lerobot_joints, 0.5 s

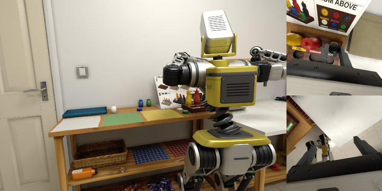R joints 101 94 -72 131 -70 112 -124, 260 -360 192, 0 0 -100, -26 -97 0, 110. L joints 110 -18 -107 61 -86 80 -90, 492 -139 141, 40 8 -91, 20 -98 0, 30. Torso joints 347. Base. Camera -730 395 301, 99 -3 -15, -4 -100 -4
{"right_j1.pos": 101.0, "right_j2.pos": 93.8, "right_j3.pos": -71.7, "right_j4.pos": 131.3, "right_j5.pos": -70.3, "right_j6.pos": 111.9, "right_j7.pos": -123.9, "right_grip.pos": 100, "left_j1.pos": 110.1, "left_j2.pos": -17.9, "left_j3.pos": -106.6, "left_j4.pos": 61.0, "left_j5.pos": -86.1, "left_j6.pos": 79.6, "left_j7.pos": -90.4, "left_grip.pos": 27, "t1.pos": 346.9, "forward.pos": 0.0, "left.pos": 0.0, "turn_left.pos": 0.0}

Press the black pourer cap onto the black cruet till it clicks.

{"right_j1.pos": 100.9, "right_j2.pos": 93.7, "right_j3.pos": -71.7, "right_j4.pos": 131.2, "right_j5.pos": -70.4, "right_j6.pos": 111.9, "right_j7.pos": -123.9, "right_grip.pos": 100, "left_j1.pos": 109.2, "left_j2.pos": -18.0, "left_j3.pos": -107.2, "left_j4.pos": 61.0, "left_j5.pos": -86.6, "left_j6.pos": 78.9, "left_j7.pos": -90.0, "left_grip.pos": 18, "t1.pos": 346.8, "forward.pos": 0.0, "left.pos": 0.0, "turn_left.pos": 0.0}
